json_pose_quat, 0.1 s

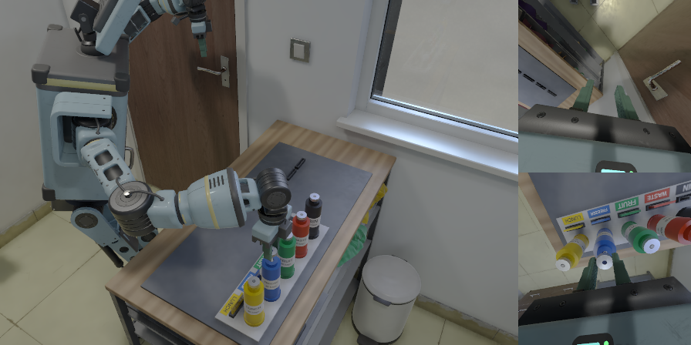R 436 -622 205, 0 0 -100, 71 71 0, 27. L 404 267 358, 8 -1 -100, 17 99 0, 39. Base. Camera 242 -1277 1025, 18 75 -64, 97 -24 0
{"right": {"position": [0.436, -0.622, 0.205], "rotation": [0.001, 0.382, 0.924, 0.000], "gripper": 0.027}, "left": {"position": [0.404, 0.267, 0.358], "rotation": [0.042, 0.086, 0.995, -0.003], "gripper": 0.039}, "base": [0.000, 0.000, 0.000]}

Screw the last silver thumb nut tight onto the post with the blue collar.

{"right": {"position": [0.436, -0.622, 0.202], "rotation": [0.001, 0.378, 0.926, 0.000], "gripper": 0.021}}
